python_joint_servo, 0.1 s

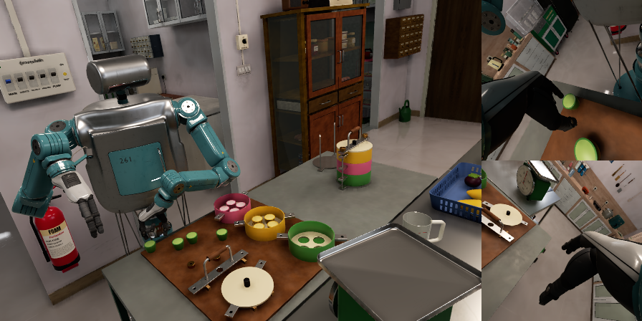R joints 66 19 -29 100 40 -104 20, 561 -141 301, 0 0 -100, 94 35 -1, 96, tips 15 -12 123, 21 106 124, 4 106 125. L joints 40 20 -52 108 64 -82 -38, 352 -1 76, 0 1 -100, 19 98 1, 33, tips 15 -13 125, 15 -80 126, 6 -43 74. Torso joints 326. Base. Camera 1363 28 714, -88 28 -38, 35 93 -11
right.servo_j([1.154, 0.332, -0.510, 1.738, 0.696, -1.823, 0.344])
right.gripper.move(0.096)
right.move_thumb(0.015, -0.012, 0.123)
right.move_index(0.021, 0.106, 0.124)
right.move_middle(0.004, 0.106, 0.125)
left.servo_j([0.704, 0.343, -0.910, 1.882, 1.119, -1.434, -0.660])
left.gripper.move(0.033)
left.move_thumb(0.015, -0.013, 0.125)
left.move_index(0.015, -0.080, 0.126)
left.move_middle(0.006, -0.043, 0.074)
torso.move(0.326)
base.move(0.000, 0.000, 0.000)

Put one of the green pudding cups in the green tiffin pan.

right.servo_j([1.155, 0.331, -0.510, 1.738, 0.696, -1.822, 0.344])
left.servo_j([0.689, 0.286, -0.953, 1.843, 1.055, -1.396, -0.637])
